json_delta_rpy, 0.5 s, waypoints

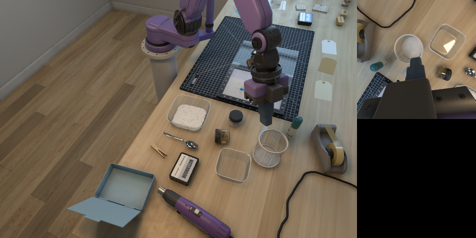R 526 139 171, 34 3 -94, 1 -100 -3, 0. Camera 818 -189 683, -59 17 -79, 34 94 -6

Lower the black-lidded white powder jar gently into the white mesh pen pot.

{"arm": {"position": {"x": -18.1, "y": -0.4, "z": -14.2}, "rotation": {"roll": -0.3, "pitch": 2.3, "yaw": 0.7}, "grip": 0.43}}
